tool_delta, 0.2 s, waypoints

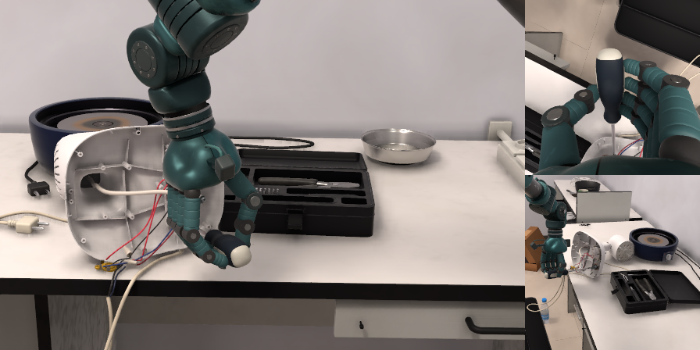R -41 419 947, 27 96 -4, -88 23 -42, 24, tips 0 -23 145, 35 18 146, 12 20 146, -12 18 146, -35 16 146. Camera 510, 1 33 94, 100 -2 0

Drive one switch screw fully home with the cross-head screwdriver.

R500501501511500500485t500527489i500488496m500486495r500489496l500491497
